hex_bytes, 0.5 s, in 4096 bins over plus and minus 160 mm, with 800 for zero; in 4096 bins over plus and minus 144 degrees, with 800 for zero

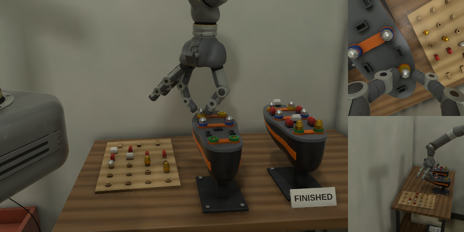R 62 244 865, -6 100 3, -89 -6 45, 20, tips 0 -23 176, 30 124 157, 0 21 178, -30 124 157. Base. Camera 427, -1 30 95, 100 3 0

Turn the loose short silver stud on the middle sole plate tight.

8027F981C80183050CEA780083E7FF8008008008007BF801800800800800800800
